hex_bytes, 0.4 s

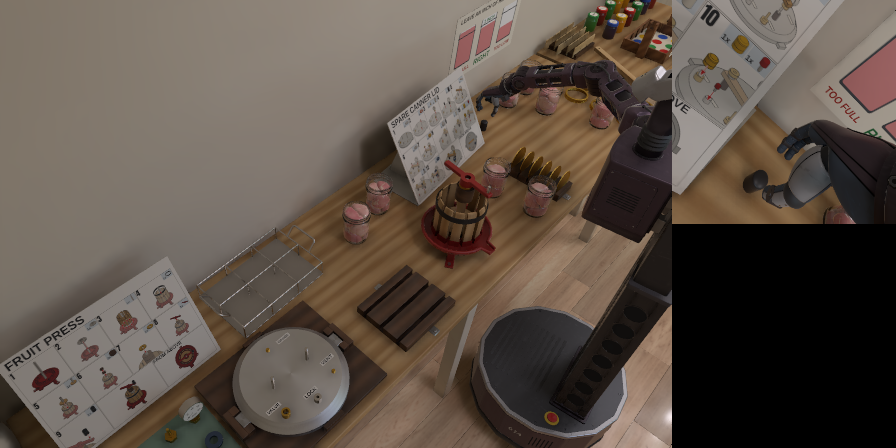R 550 1246 1704, 0 100 0, -71 0 71, 42, tips 13 12 105, 20 67 105, 6 66 105, -8 34 55, -18 33 49. Base. Camera 1331, 0 74 68, 100 0 0

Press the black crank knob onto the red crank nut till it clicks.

7E57F8A128008008007BA800800800800800800800800800800800800800800800800800800
